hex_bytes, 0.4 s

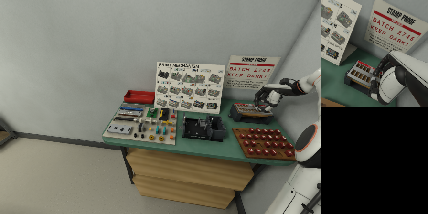R 545 443 576, -22 98 3, 14 0 99, 5, tips 25 47 154, 25 84 156, 9 64 89, -14 61 80, -31 59 73. Base. Camera 535, 0 60 80, 100 0 0

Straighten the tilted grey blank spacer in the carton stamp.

8127FB7F07D86CC7F7FFF800800800800800800800800800800800800800800800800800800
